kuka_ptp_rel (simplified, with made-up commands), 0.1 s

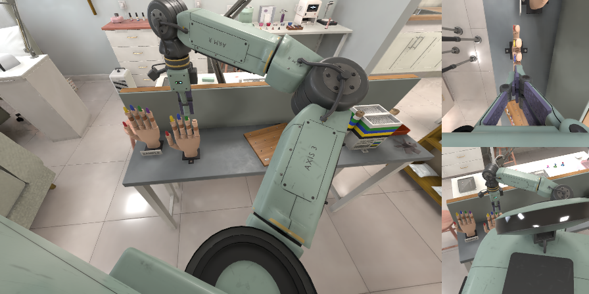R joints 16 113 -75 97 -65 100 -29, 604 292 243, 0 1 -100, 91 42 0, 0. Torso joints 619. Base. Camera 229 27 566, 62 23 -75, 35 -93 0

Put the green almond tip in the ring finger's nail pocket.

PTP_REL {A1 -0.06, A2 0.20, A3 0.18, A4 -0.30, A5 0.19, A6 0.25, A7 -0.10}
